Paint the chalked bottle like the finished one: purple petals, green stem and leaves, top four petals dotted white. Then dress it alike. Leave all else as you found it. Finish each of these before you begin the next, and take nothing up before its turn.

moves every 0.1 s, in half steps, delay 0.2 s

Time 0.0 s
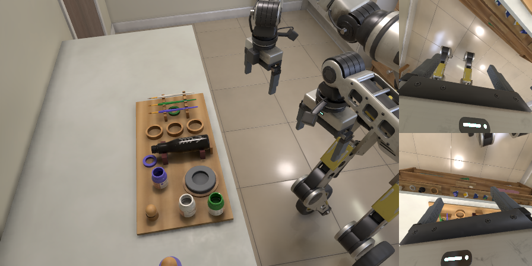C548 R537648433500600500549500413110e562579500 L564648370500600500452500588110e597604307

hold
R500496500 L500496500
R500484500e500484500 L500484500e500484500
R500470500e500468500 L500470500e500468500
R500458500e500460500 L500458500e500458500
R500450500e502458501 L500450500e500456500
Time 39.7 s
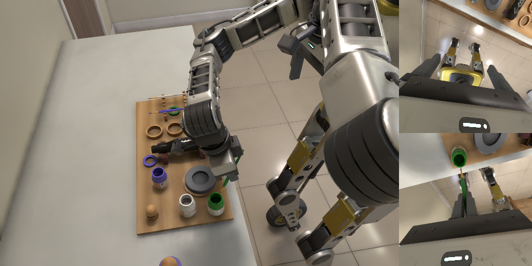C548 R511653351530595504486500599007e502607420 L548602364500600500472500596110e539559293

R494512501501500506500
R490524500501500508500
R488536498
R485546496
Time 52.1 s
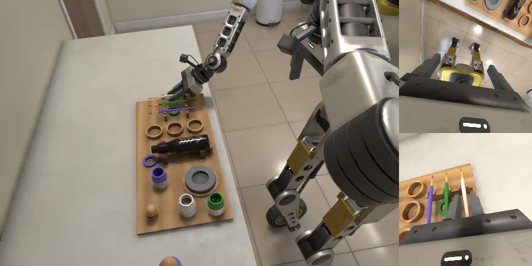C548 R461684462419557488486501599024e541599501 L548602364500600500472500596110e539559293

hold
hold
hold
hold
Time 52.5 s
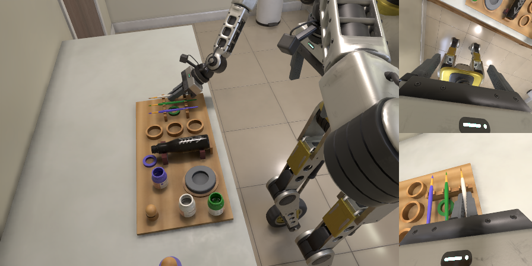C548 R461684462419557488486501599007e541599501 L548602364500600500472500596110e539559293

hold
R500480500
R503456497
R504434483502502494500
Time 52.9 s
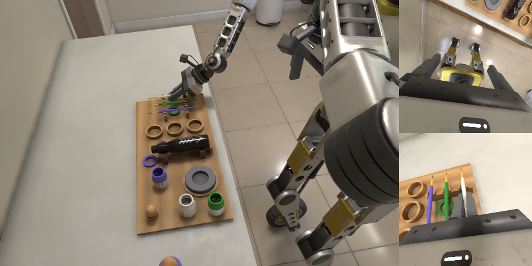C548 R461681461419557488486501599007e541598502 L548603364500600500472500596110e539559293

R508428460502502486500
R515446432502500478500
R523472410503500471500
R528488398504500467500
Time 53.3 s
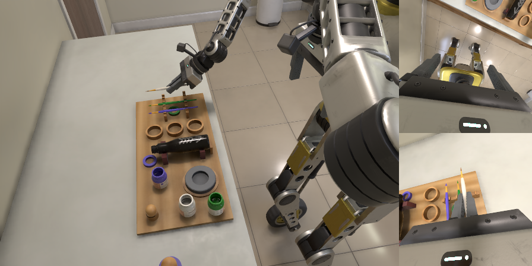C548 R463669453424565490487501599007e542590503 L548602363500600500472500596110e539559293

R527490395505498465500e446534465
R528490398505498465500
R528488398504500467500
R529488397504500467500
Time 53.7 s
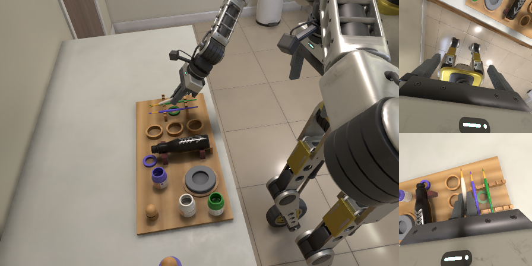C548 R469666430443582492487500599007e531598496 L548602364500600500472500596110e539559293

R528486398505500465500
R528486398505500465500
R528486398504500467500
R529484399504500467500
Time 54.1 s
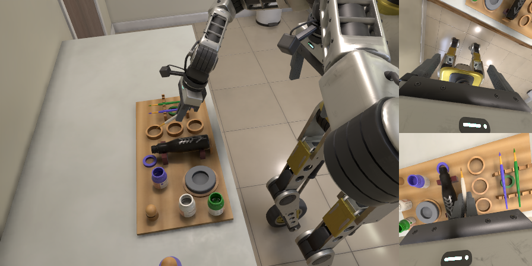C548 R476662405469595496486500599007e515606479 L548603364500600500472500596110e539559293

R528484401504500467500
R528484398504500467500
R528484398503500468500
R528482398503500468500
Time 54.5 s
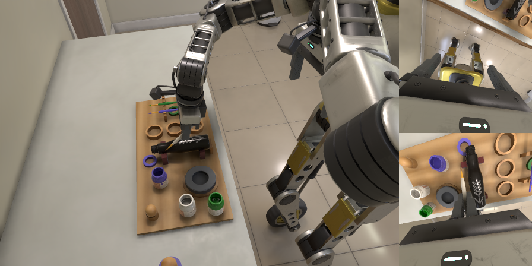C548 R482659382494600499486500599007e504609456 L548602364500600500472500596110e539559293

R528482398504500467500
R529482399504500467500
R527482405503500471500
R521484424504500477500
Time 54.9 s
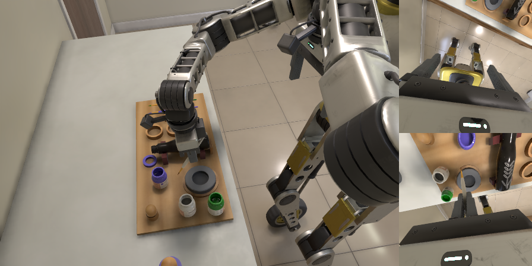C548 R489655360519598503486500599007e501608430 L548603363500600500472500596110e539559293

R515490447503500484500
R506496474499502492500
hold
hold
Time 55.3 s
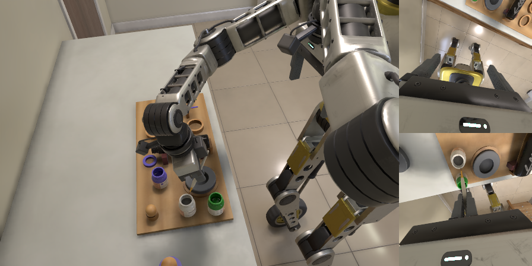C548 R492653351529596504487500599007e503606415 L548602363500600500472500596110e539559293

hold
R494512498
R488526498
R487540500
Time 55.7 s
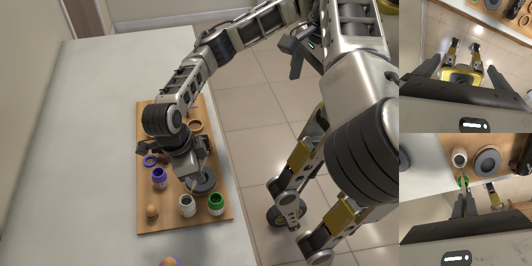C548 R491655350529596503487500599007e503606415 L548602364500600500472500596110e539559293

R486546498
R486546498
R488538498
R493522499
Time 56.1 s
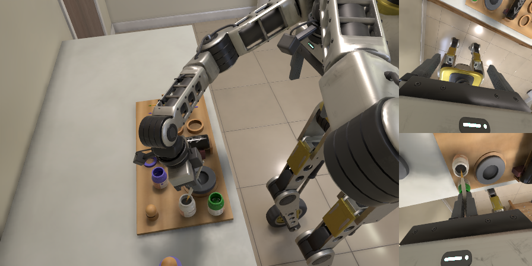C548 R488663350529596504487500599007e505608412 L548602364500600500472500596110e539559293

hold
hold
hold
hold
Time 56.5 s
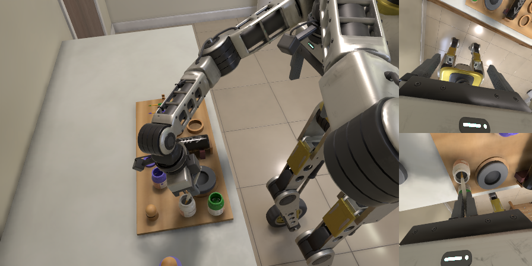C548 R487666350529596503487500599007e505609412 L548602364500600500472500596110e539559293

R500498500
R506484499
R510464500e488484511
R516448503
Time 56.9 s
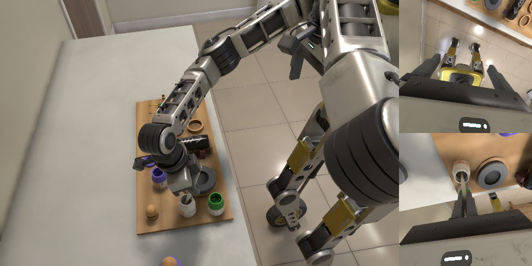C548 R488665350529596503487501599007e505609412 L548603363500600500472500596110e539559293

R519440511
R516448531
R507462558502500501500e480488564
R499482580e481486586
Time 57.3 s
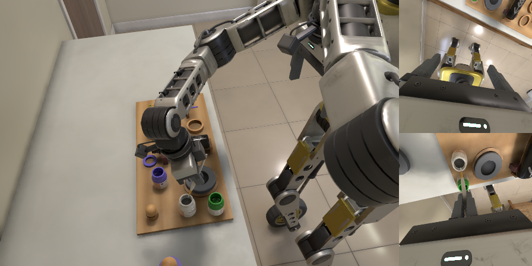C548 R491653353528596503487501599007e502606418 L548602363500600500472500596110e539559293

R494498591499500502500e489494595
R492504597499500502500
R492504597500500503500
R492504597500498503500
